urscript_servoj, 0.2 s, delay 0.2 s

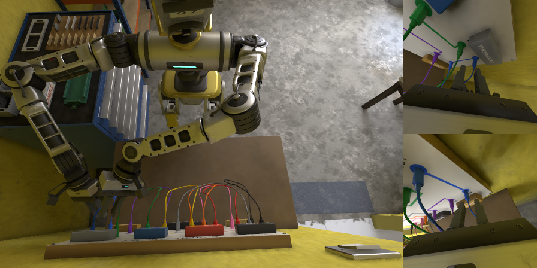R joints 102 66 -119 102 -109 22 -118, 571 -279 225, 71 33 -62, -1 -88 -47, 22. L joints 110 -9 -111 76 -129 45 -41, 561 -202 338, 75 -44 -49, 6 -70 71, 21. Torso joints 450. Base. Camera 552 64 952, -36 -1 -93, -2 100 0
servoj([1.7864, 1.1486, -2.0696, 1.7792, -1.9013, 0.3918, -2.0549]) # right
rq_move(204) # right
servoj([1.9155, -0.1586, -1.9311, 1.3198, -2.2484, 0.7809, -0.7112]) # left
rq_move(206) # left
set_torso([0.450])
set_base([0.000, 0.000, 0.0000])

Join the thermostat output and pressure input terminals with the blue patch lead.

servoj([1.9019, 1.2563, -2.0208, 1.9401, -2.0604, 0.6874, -1.9003]) # right
servoj([2.1302, 0.0245, -1.9510, 1.6831, -2.0516, 1.0041, -0.7739]) # left
